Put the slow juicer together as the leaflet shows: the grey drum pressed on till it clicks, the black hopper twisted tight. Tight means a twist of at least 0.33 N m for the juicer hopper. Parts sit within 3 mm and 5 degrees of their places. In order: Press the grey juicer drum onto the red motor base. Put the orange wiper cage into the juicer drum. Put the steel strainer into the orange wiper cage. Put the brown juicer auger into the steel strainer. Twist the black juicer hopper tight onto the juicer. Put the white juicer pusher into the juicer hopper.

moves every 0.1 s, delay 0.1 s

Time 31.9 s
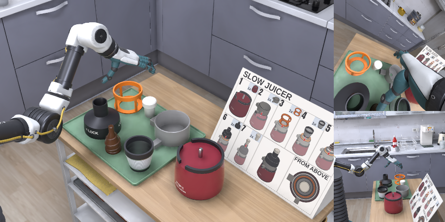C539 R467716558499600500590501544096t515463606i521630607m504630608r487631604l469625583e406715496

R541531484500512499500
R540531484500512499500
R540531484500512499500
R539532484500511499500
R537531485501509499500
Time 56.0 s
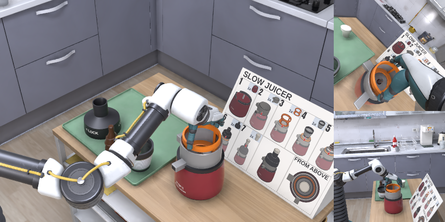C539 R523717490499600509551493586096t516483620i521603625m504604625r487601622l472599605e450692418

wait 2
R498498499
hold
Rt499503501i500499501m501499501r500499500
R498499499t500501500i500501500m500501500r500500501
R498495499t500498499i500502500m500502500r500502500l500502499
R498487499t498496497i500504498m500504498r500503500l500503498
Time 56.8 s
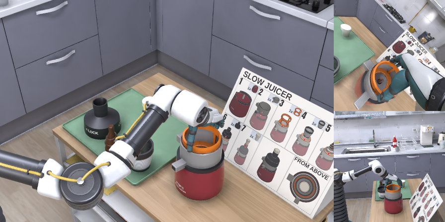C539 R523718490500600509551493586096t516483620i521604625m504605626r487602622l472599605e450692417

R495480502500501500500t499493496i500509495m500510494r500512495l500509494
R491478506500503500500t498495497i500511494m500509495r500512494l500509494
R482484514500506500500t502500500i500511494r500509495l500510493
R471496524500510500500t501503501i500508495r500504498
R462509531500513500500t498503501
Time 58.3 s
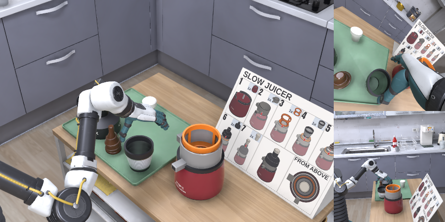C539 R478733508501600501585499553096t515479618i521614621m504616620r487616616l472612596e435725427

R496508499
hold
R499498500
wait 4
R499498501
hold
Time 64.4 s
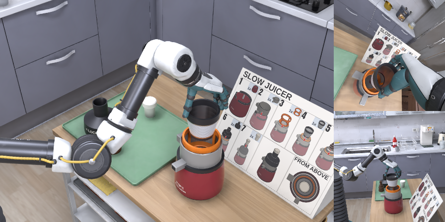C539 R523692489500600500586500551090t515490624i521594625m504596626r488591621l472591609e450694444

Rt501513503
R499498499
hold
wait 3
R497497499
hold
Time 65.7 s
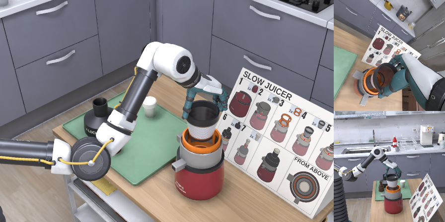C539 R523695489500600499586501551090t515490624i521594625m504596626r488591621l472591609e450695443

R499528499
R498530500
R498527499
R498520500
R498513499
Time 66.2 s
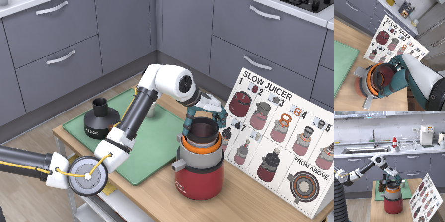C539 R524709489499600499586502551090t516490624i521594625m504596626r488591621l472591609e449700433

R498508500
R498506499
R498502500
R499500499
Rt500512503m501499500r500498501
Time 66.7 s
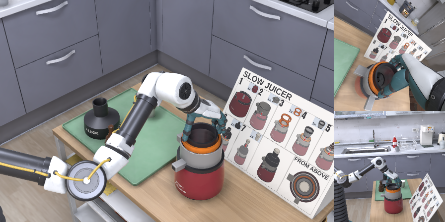C539 R524714489499600499586501551090t515490624i521594625m504596626r488591621l472591609e448701430

hold
hold
R498499499t500506502i500495501r500499500
Rt500501500i500501500m499500500r500500499
R498493500t500498499i500502500m499502500r500503499l500502499
R498487500t500496498i500504500m499505500r500505500l500504499
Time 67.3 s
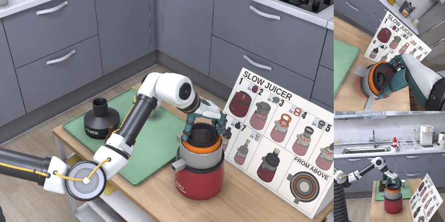C539 R524714489499600499586501551091t516489623i521594625m505596625r488590622l472591609e448701430

R498483500t500491495i500510499m500511499r500510500l500511495
R498484499t499496498i500512498m500510499r500516499l501511495
R498489499t499501501l500509495
Ri500503499l500506496
hold
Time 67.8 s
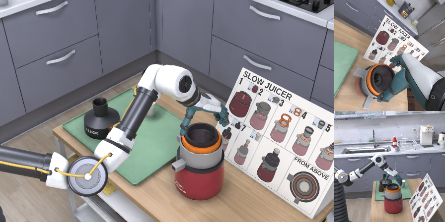C539 R524709489499600499586501551096t515483621i521608623m504608625r487607621l473603603e449700433

hold
Rl499504498
hold
R496493501500499499500t500513502i500488502m500488501r500489501l500490505
R491486503500497499500l500491505
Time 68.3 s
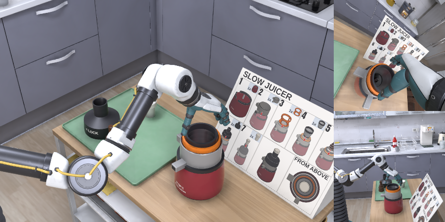C539 R524709489499600499586502551096t515486622i521608623m504608624r487609620l472605602e449700433

R481484508500492500500i500492501m500489500r500489501l500491505
R468489515500486500500t500512500i500487500m500488500r500487500l500489503
R457498520500483500500t500512500i500487500m500488500r500487500l500490502
R451506522501483500500t500512500i500487500m500488500r500488500l500492501
R448511524501485501500t500511500i500493500m500488500r500488500l500494500
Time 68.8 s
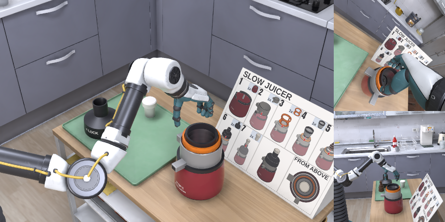C539 R512704495500600498576501565067t515506624i521587625m504589625r487589621l473587609e449699428

R447514525501487501500t500504500i500495500m500495500r500495500l500494500
R448515526500489501500t500503500i500495500m500495500r500495500
R449516526500490501500t500503500
R450518526501490501500i500498500m500498500
R451518525501489500500i500499500
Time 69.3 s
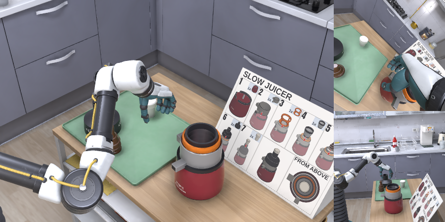C539 R486712508500600499559501581048t515515624i521578625m504578625r488578622l473579609e447703423

R450520524500488500500t500503500i500498500m500499500
R451520524500487500500t500501500i500499500
R453522523500486500500t500499500
R458523521500484500500t500499500
R467523516500485500500m500501500
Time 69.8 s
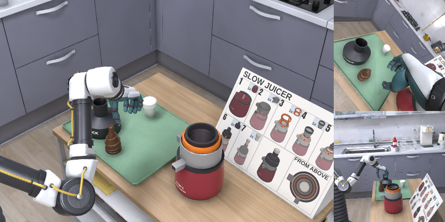C539 R461723520500600500540500592043t515518624i521576625m504576625r488577622l473579609e436724437

R479520509500489500500
R489514504500494500500
R496506501
hold
hold
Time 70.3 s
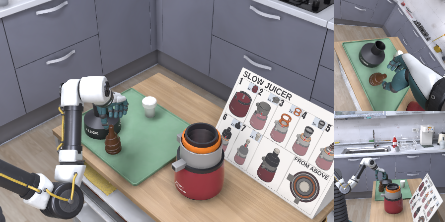C539 R452733525500600500524500597045t515517624i521576625m504577625r488577622l473579609e427733442

hold
hold
hold
R499498500
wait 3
R499507500t500505500i500495500m500495500r500495500l500494500
R499515501
R498518500t500505500m500495500r500495500l500494500
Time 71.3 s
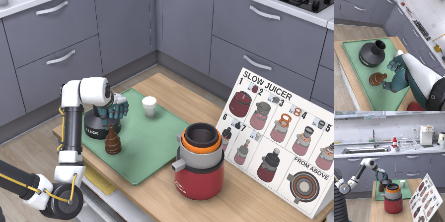C539 R452735525500600500524500597040t515519624i521574625m504575625r488575622l472576609e427734441

R499513500501500500500t500504500i500496500m500495500r500495500l500495500
R499507499t500504500i500496500m500495500r500495500l500495500
Rt500504500i500496500m500495500r500495500l500495500
R498499500t500505500i500496500m500495500r500495500l500495500
Rt500505500i500496500m500495500r500495500l500495500
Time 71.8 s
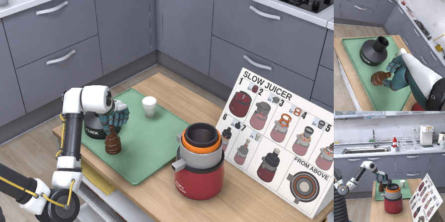C539 R452740525500600500524500597027t515525625i521568625m504567625r488567622l472568609e424736439

Rt500505500i500496500m500495500r500495500l500495500
Rt500505500i500496500m500495500r500495500l500495500
Rt500505500i500496500m500495500r500495500l500495500
Rt500505500i500495500m500495500r500495500l500495500
Rt500500499i500495500m500497500r500495500l500495500
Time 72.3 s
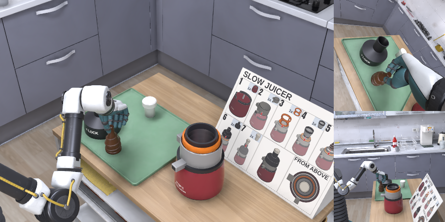C539 R452740525500600500524500597014t515532625i521562625m504560625r488560622l472561609e424736439

Rt500500499i500495500m500500499r500495500l500495500
Rt500507498i500499499m500498499l501498500
Rt501515497i500497499m500497499
Rt501517496i500497498m500496499
Rt501513496i499494498m500495498
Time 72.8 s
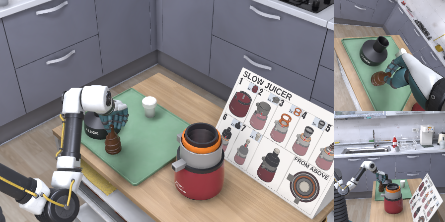C539 R452740525500600500524500597010t515534624i521560626m504559626r488554622l473556609e424736439

Rm501494497
hold
Ri500493498
hold
hold
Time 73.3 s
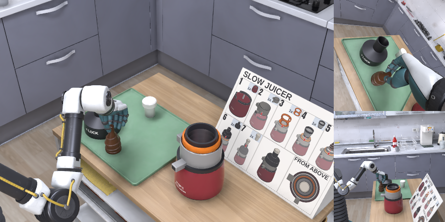C539 R452740525500600500524500597010t516534624i521559625m504559625r488554622l473556609e424736439

hold
hold
R503485498
R508471495500501500500
R518459490m500494498
R527455485500502500500
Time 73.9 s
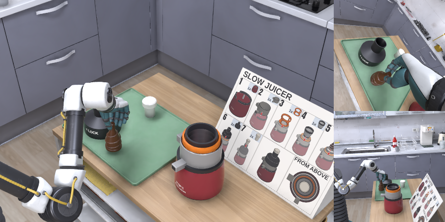C539 R453735524500600500525500597010t516534624i521559625m504559625r488554622l473556609e428733438

R533455482500502500500t500514496i499492497m500493497
R535457480500502500500t501516495m500492497
R536459480500502500500i499491497
R538459479
R539460479501501500500
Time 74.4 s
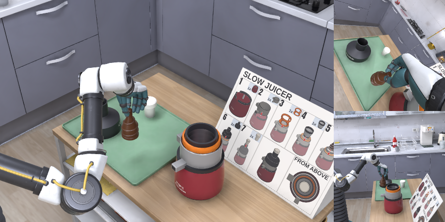C539 R471714515500600500528500596009t516535624i521559625m503559626r488554622l473556609e446707426

R539461479501502500500
R540462479
R541464478500502499500
R541465478
R541466477499502499500
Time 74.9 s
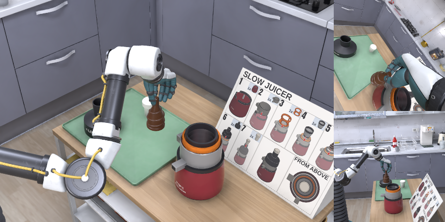C539 R492695504500600501531499595009t516535624i521559625m503559626r488554622l473556609e450694427

R541468477
R541472478499502500500
R539481478500502500500
R536490479500503499500
R528501483t500516495m501492496
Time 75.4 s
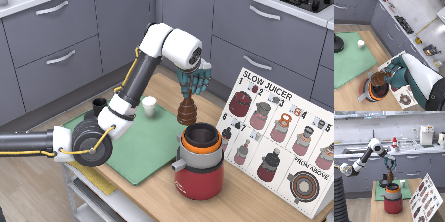C539 R515681493499600501533499594009t516535624i521559625m503559626r488554622l473556609e452683448

R515512490
R505516496
R500511498499500499500
hold
R497499500
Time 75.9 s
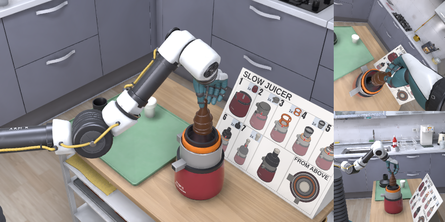C539 R523686488500600501535499594009t515535625i521559625m503559626r488554622l473556609e452680449

hold
hold
hold
hold
R497498498
R496498498
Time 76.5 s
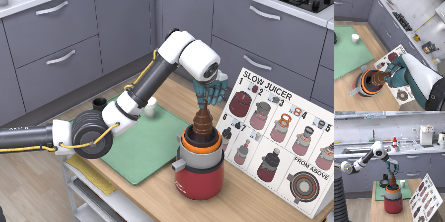C539 R523687488500600501535500594009t515535625i521559625m503559626r488554622l473556609e452680449

hold
hold
hold
R497507499500501500500
R497518499500503499500
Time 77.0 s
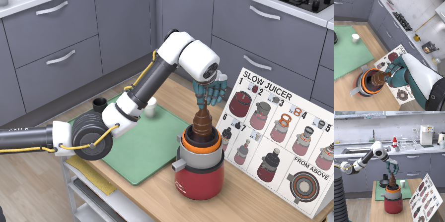C539 R523687488500600501535500594009t515535625i521559625m503559626r488554622l473556609e452681448

R497527498500503499500
R497529499500503500500
R498527499
R498522500500502500500
R498517499t499515495m501491496
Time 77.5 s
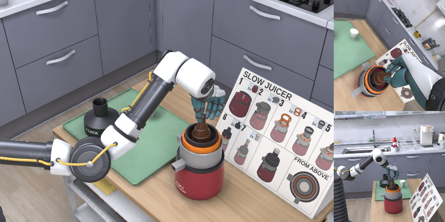C539 R523699488500600500539500592009t515535625i521559625m503559626r488554622l473556609e452690436

R497513499
R498511499
R498510499
R498511499
R498509499
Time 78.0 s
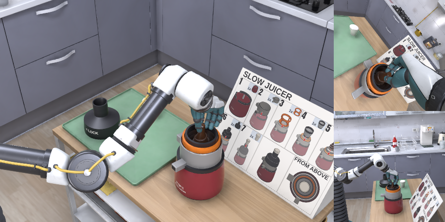C539 R523709488500600500540500592009t515535625i521559625m504559626r488554622l473556609e451693430

R498505499
hold
hold
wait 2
Rt500512497i500494498m501493497
R498496500t500504499i500498499m500498499
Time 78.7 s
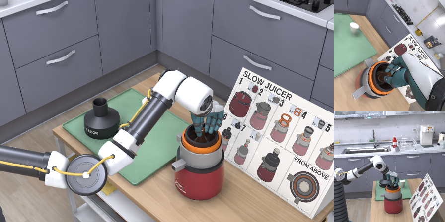C539 R523712488500600500540500592009t515535625i521559625m504559626r488554622l473556609e451694428

R498490500t500499500i500501500m500501500r500501500l500501500
R497484500t500497500i500503500m500503500r500504500l500504500
R491481504500503500500t500495500i500505500m500505500r500506500l500506500
R482482511500506500500t500484499i500517500m500513499r500520500l500520500
R471489520500508500500t500475499i500526500m500521500r500526500l500525501
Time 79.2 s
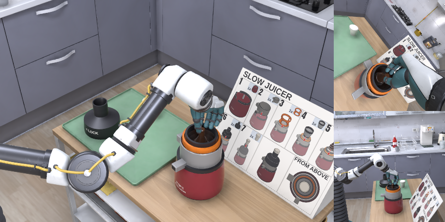C539 R522707489500600500541500591016t515531625i521562625m504562626r488557622l473559609e451693430

R462497529500509500500t500471499i500529500m500525500r500530501l499527499
R457503533500509500500m500522500l500518497
R456507534500508500500r500514499
R456509534500507500500t500497500l501505498
R457510534501506500500
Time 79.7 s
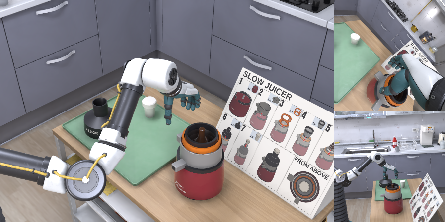C539 R504707503501600500555500584079t515499624i521594626m504593626r487592623l472592608e449700429

R457510533501505500500
R458511533500505501500
R458512533499504501500
R458512533499504500500
R457512533500504500500
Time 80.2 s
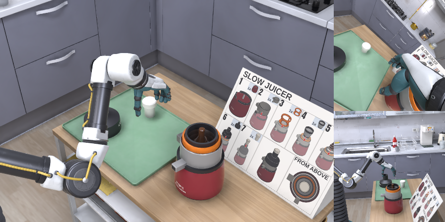C539 R484712519500600501562500578081t515499624i521595625m504595626r487596621l473594607e439718449

R457512533500504500500
R457513533500505500500
R458513532500505500500
R458514532500506500500
R458514532499506499500
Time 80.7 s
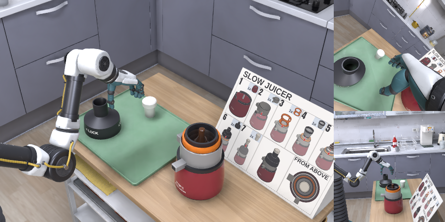C539 R460720537500600501569500572081t515499624i521595625m504595626r487596621l473594607e414731475

R459514532499507499500
R462514530500509500500
R470512522500509500500
R480510514500508500500
R490505506500505500500
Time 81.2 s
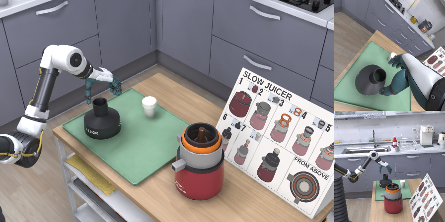C539 R441728553500600500578500562081t515499624i521595625m504595626r487596621l473594607e386732490

hold
hold
hold
hold
R499498500
R500498500
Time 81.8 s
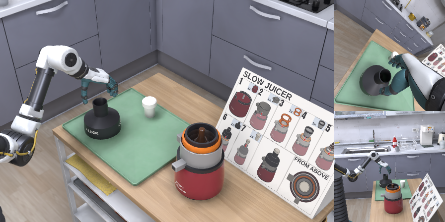C539 R439730554500600500581500559081t515499624i521595625m504595626r487596621l473594607e383732491

hold
hold
hold
R499510500t500512500i500488500m500488500r500487500l500481502
R499521500t500513500
R499525499t500512500i500489500m500488500r500488500l500484501
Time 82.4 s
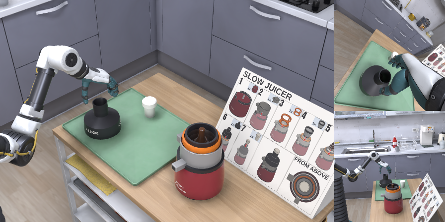C539 R439731555500600500581500559076t515501624i521592626m504592626r487593621l473590608e383732491

R499519499t500511500i500489500m500488500r500488500
R499511499t500511500i500488500m500488500r500488500l500496500
R499503500t500510500i500489500m500493500r500489500
Rt501505499i499497499m500499499r500496500l499500500
Rt502521496i499492498m501496498l500501500
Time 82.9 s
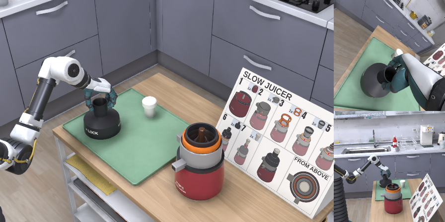C539 R440740555500600500581500559046t515514625i522576626m504575626r487572621l473573609e382736487

Rt503535490i499484496m501492497
Rt503537489i499481496m501490497
Rt503538489i499477495m500486497r500498500l500498500
hold
Rl500498500
Rt504537488m501486496
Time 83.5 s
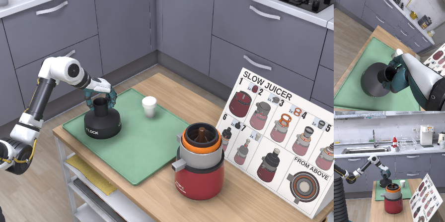C539 R439740555500600500581500559044t515518624i521577625m504577625r487570622l473573609e382736487

hold
hold
R505488497500498500500
R513475494500496500500
R526463491500494500500
R535460487500493500500
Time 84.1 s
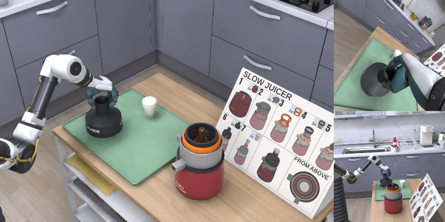C539 R441738554500600500580500560044t515518624i521577626m503577626r487569621l473571609e386735487

R541459485501493500500
R542461484501494499500
R543463483500494499500t502536488i500476494
R543465483500494500500
R543465482500494500500
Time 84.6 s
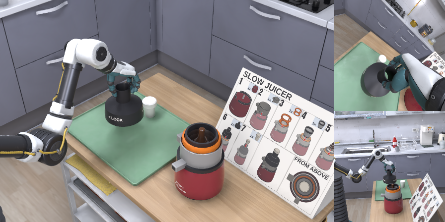C539 R463717547500600500572500570044t515518624i521577626m503577626r487569621l473571609e411724485

R542466479500493500500
R541466476500492499500
R540467473501493499500
R538468470501494500500
R537468467500496500500
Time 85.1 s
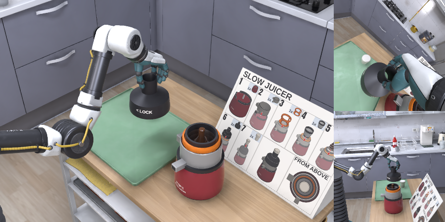C539 R486701536500600500562500578044t515518624i522577626m504577626r487569621l473571609e432709476

R534470465500498500500
R533471462500499499500
R530473458500499499500
R528473456500499499500
R527474454
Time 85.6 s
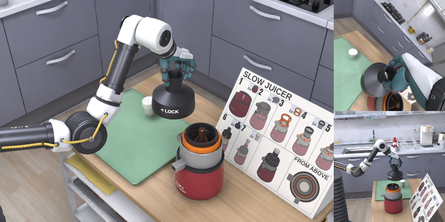C539 R505687517500600500558500581044t515518624i522577626m504577626r487569621l473571609e444694466

R526475455501499499500
R526478455500499500500
R524485457500499500500
R518501467
R512516477
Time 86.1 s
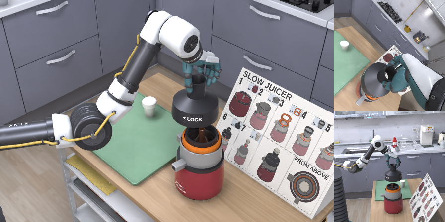C539 R519677494500600500557500582044t515518624i522577626m504577626r487569621l473571609e450680456

R505525488
R500523495
R498515499
R497505500
R497500500
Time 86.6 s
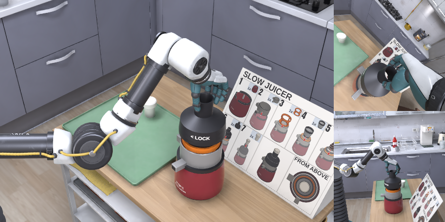C539 R523687488500600500557500582044t515518624i522577626m504577626r487569621l473571609e452686445

hold
hold
R498498499500499500500
hold
R498502499t504536488
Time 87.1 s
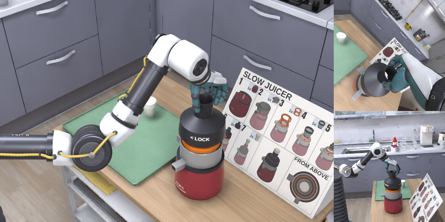C539 R523688488500600500557500582044t515518624i522577626m504577626r487569621l473571609e452687444

R497509499
R497514498500500499500
R498514498
R498512498
R498509500
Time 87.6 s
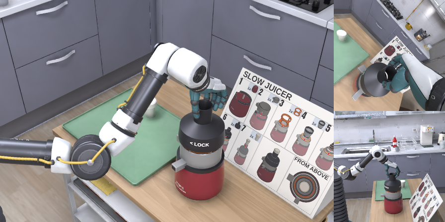C539 R523693488501600500556500583044t515518624i522577626m504577626r487569621l473571609e452690438

R498507500
R498505499
R498504499
hold
hold
